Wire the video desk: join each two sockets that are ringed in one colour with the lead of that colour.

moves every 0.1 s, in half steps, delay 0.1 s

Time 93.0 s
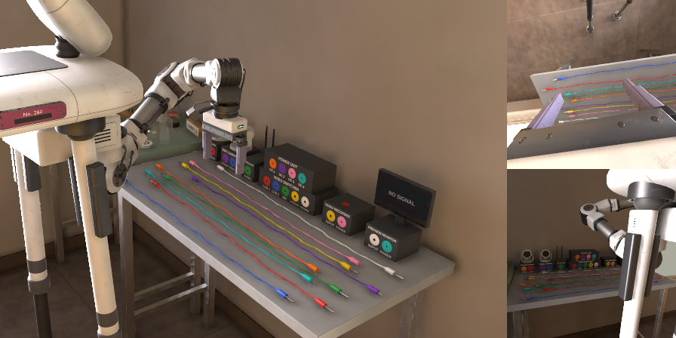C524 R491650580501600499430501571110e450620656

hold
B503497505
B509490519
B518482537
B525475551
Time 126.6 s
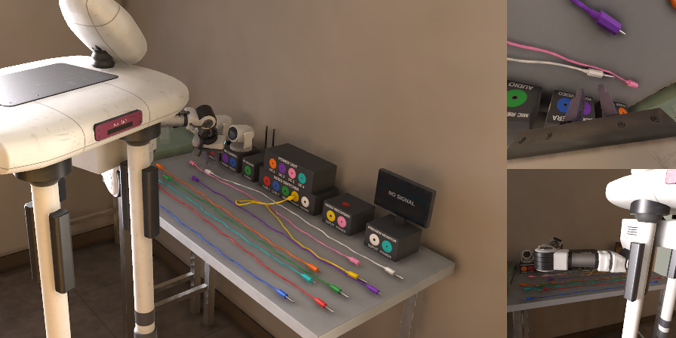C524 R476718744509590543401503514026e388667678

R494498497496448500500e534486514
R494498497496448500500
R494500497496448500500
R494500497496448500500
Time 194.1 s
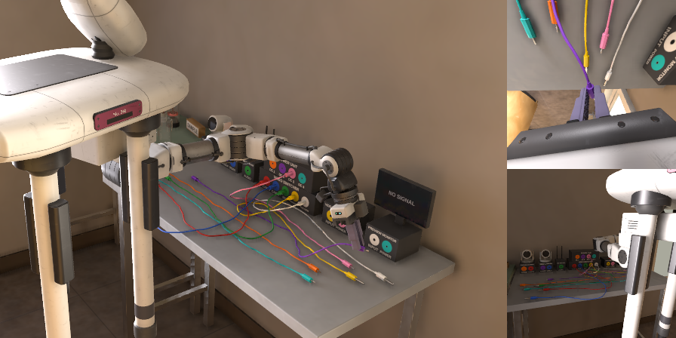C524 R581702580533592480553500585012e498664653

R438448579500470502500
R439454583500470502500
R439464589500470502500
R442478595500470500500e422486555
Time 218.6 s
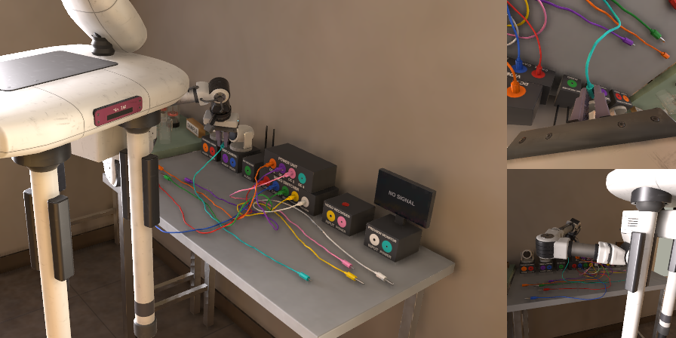C524 R488689713508592538402500520012e394655680

R580502419500528500500e556498518
R580502419498526500500e560496517
R578500419498526500500e566494515
R578500419500528500500e570494514
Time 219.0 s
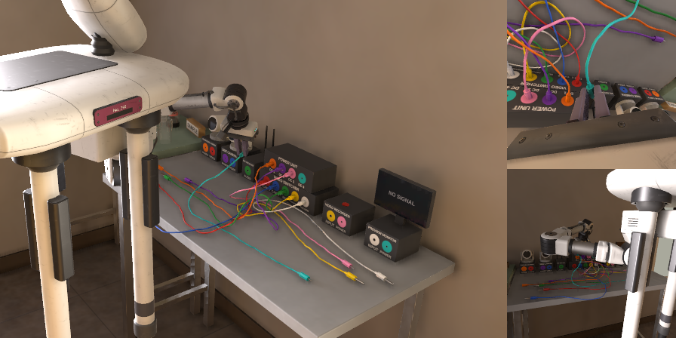C524 R505689695515592535408500539012e406654684

R579502417500528498500e574496512
R579502417500528498500e579494507
R580506419500528500500e583500503
R582510426500530500500e582502499
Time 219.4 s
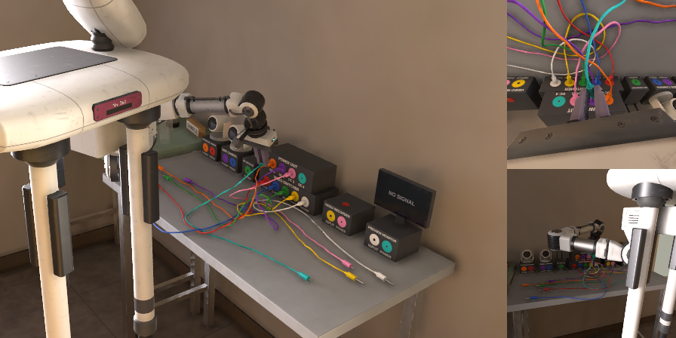C524 R525689674523592531420500560012e427653687

R579526453500530500500e568510498
R570542480500528500500e550524498
R555546506500520498500e530528499
R543542521500514498500e516526498
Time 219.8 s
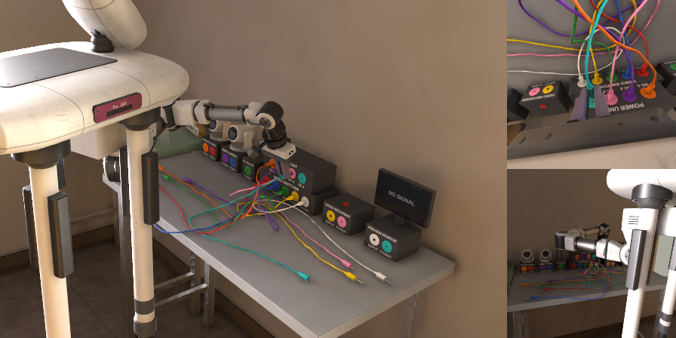C524 R539696668528592526432500574012e438655686

R531524525500508498500
R520510518
R511498511
R505502506500500500500
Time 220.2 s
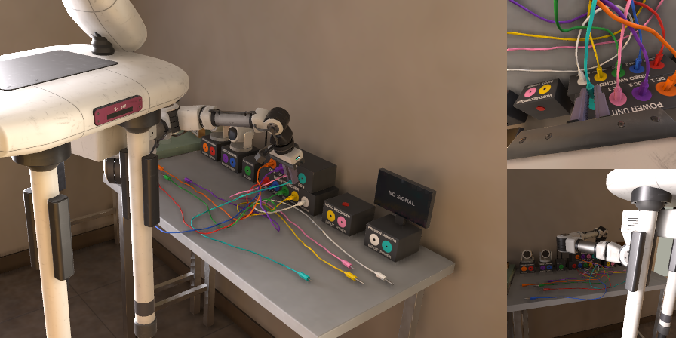C524 R545700672530592525436500577012e441659686

hold
hold
hold
hold
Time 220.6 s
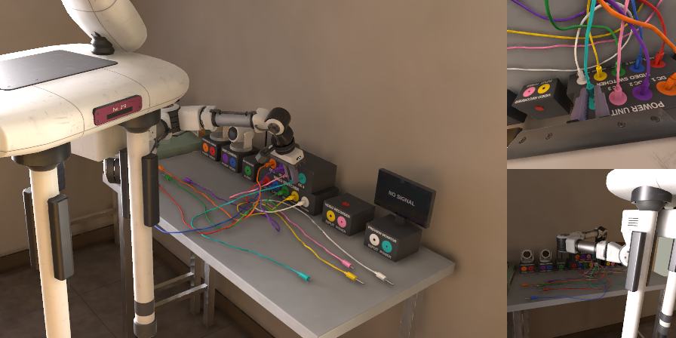C524 R545700673530592525436500577012e441659686

hold
hold
hold
hold
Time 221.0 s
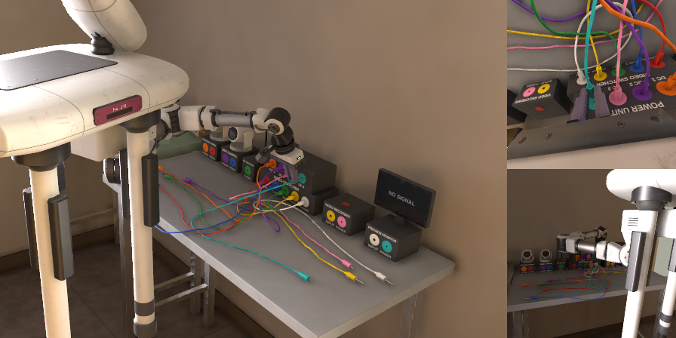C524 R545700673530592525436500577012e441659686

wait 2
R502498502
R506498503
R509498505
R509500507
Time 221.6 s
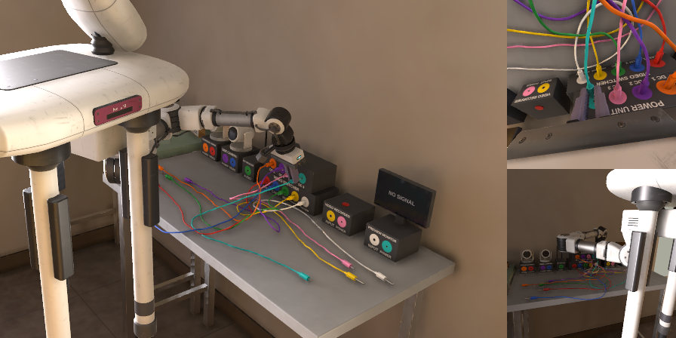C524 R546700673530592524436500577012e442659686

R509500507
R509500507
R509500507
R511500509
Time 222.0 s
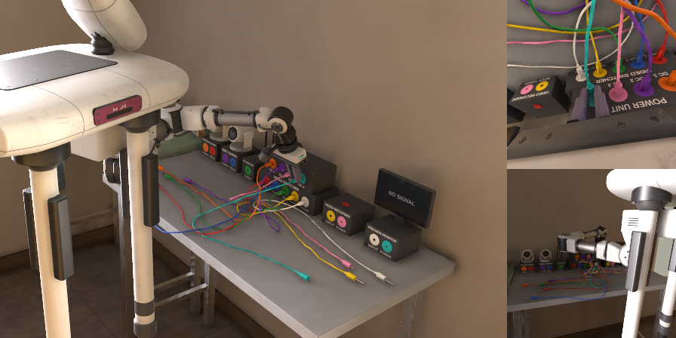C524 R547700674530592524436500577012e443659685

R511500509
R511500509
R513500511
R515500512
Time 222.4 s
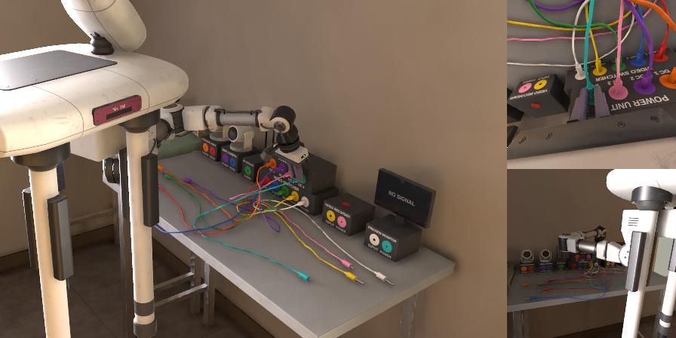C524 R549700676529593524436500577012e445659685

R515500512
R518500514
R515500512
R511500509
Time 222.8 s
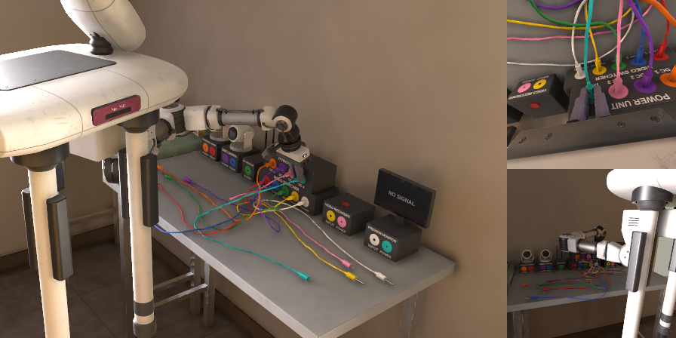C524 R549700676528593523436500577012e446659685

R507500505
R504500504
R502500502
Re496492500
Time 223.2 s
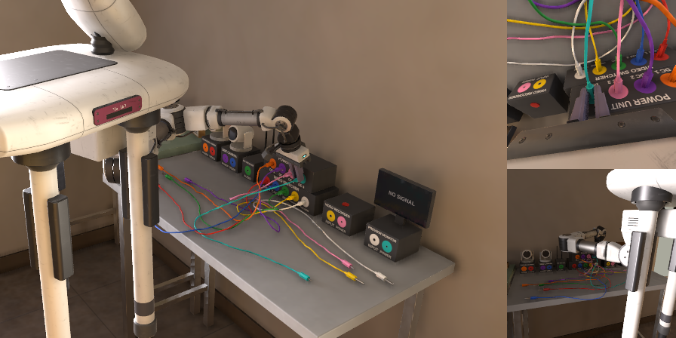C524 R549700676529593524436500577012e445659685

hold
hold
R502500502502500498514
hold
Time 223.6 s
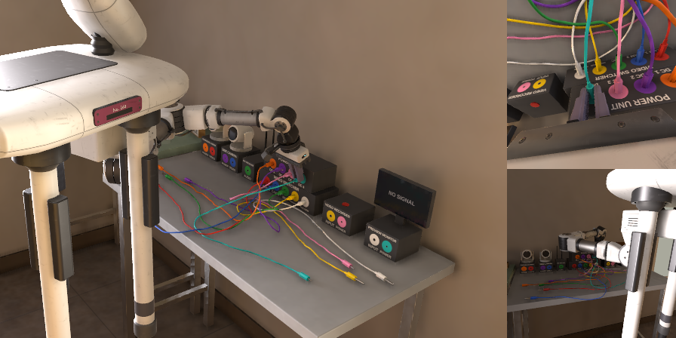C524 R549700676529593524436500577012e445658685

R502498500
hold
R500500500500500500500
hold
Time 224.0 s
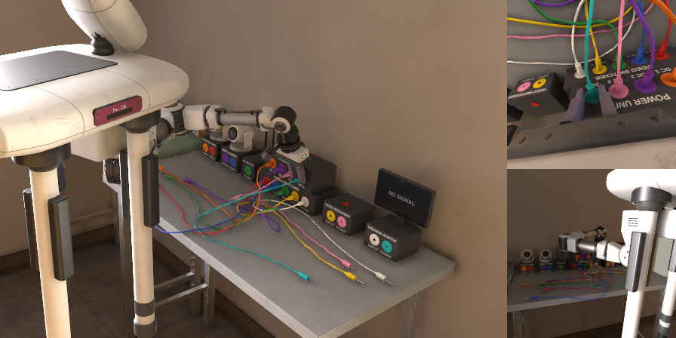C524 R549700676530592524436500577026e445658685

hold
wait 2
R493484495
R488466485500502500500
R484452466500510500500
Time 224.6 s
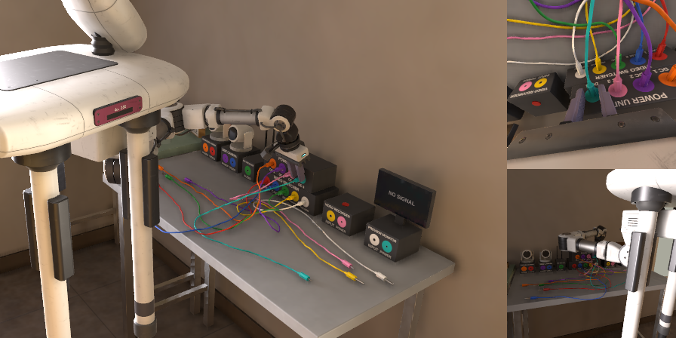C524 R548698675530592524436500577026e444658685

R482450444500520500500
R487462419500532500500e500482500
R497478402500542500500e512488497
R514498394500548500500e531500492
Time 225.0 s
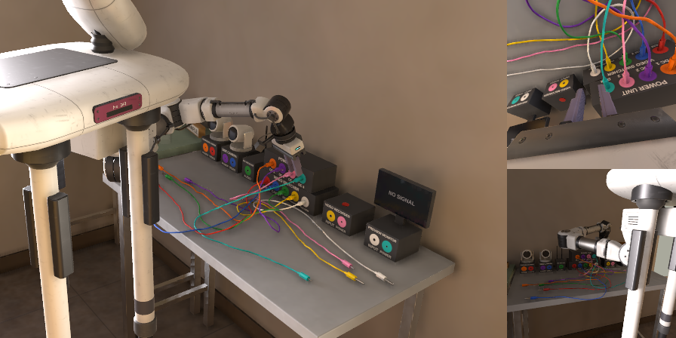C524 R545688661534592519451500587026e443654685

R529516394500548502500e549514491
R541522399500548500500e559514485
R545530400498546500500e562518481
R548530404498546500500e566522479
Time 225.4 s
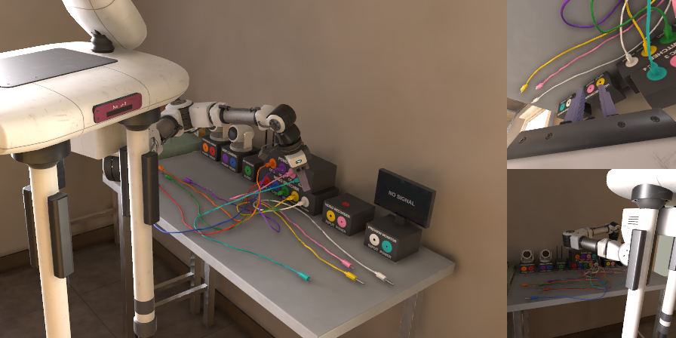C524 R552692638538592506485500599026e452655683

R548526404500546500500e570518474
R546530402500544500500e569518470
R546534402500544500500e569522466
R546532404500546500500e568520462
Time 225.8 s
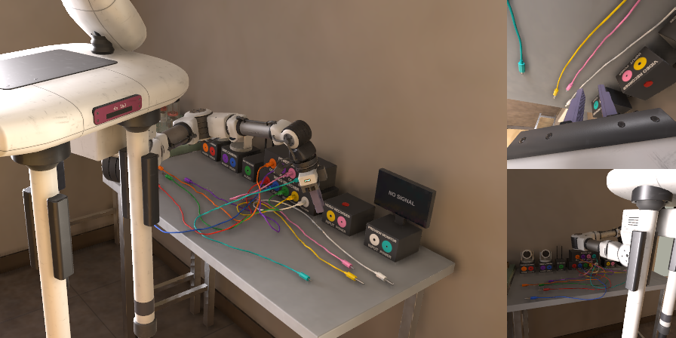C524 R562698617537592493519500598026e468659678

R546530404500546500500e568520456
R544530405498546498500e565520453
R542536407498544498500
R537544417500542500500
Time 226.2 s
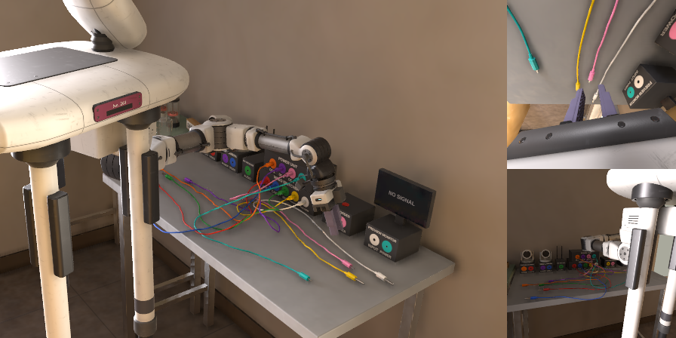C524 R572705596533592480552500586026e483663668

R533544432500538500500
R524542447500532500500
R516538460500524498500
R511530475500516498500
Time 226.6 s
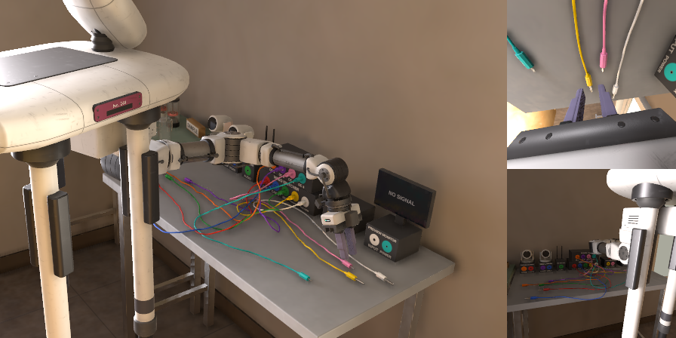C524 R578715582526593473572500569026e493669658

R508520485500510500500
R503508492500506500500
R500502498
hold
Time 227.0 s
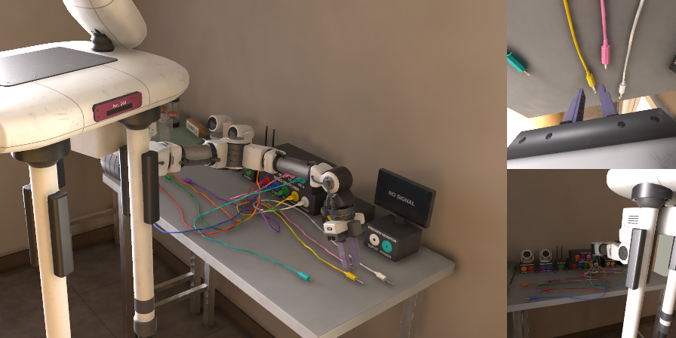C524 R580718579524592471577500564026e496672655

hold
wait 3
R502508500500498500500
R504518500
R504528498500498500500
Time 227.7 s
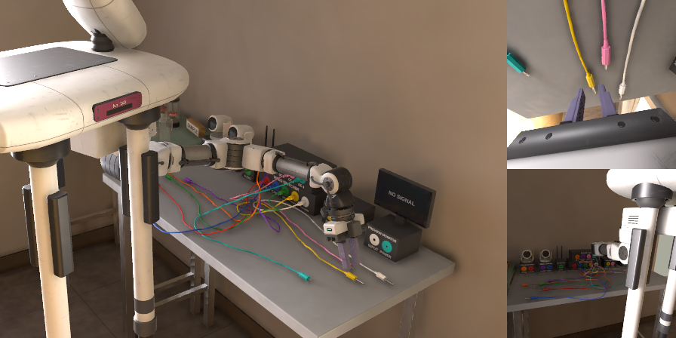C524 R580719579525592471576500564026e495672655

R502534498498496500500
R500528498
R500518500500500500500
R500508500
